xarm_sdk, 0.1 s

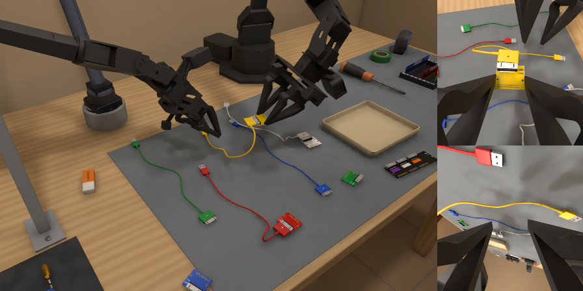R 280 93 64, 38 53 -76, -93 20 -32, 43. L 365 163 106, -26 -54 -80, -91 42 1, 34. Camera 740 -326 498, -58 55 -61, 69 72 -1
right.set_servo_cartesian([280.4, 93.2, 64.0, -156.9, 34.2, -88.5])
right.set_gripper_position(551)
left.set_servo_cartesian([365.1, 163.0, 105.6, 179.4, -36.7, -114.8])
left.set_gripper_position(436)

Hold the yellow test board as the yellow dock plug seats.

right.set_servo_cartesian([280.7, 84.2, 68.3, -153.0, 31.1, -81.0])
right.set_gripper_position(550)
left.set_servo_cartesian([399.4, 155.0, 117.7, 178.7, -36.8, -111.9])
left.set_gripper_position(307)
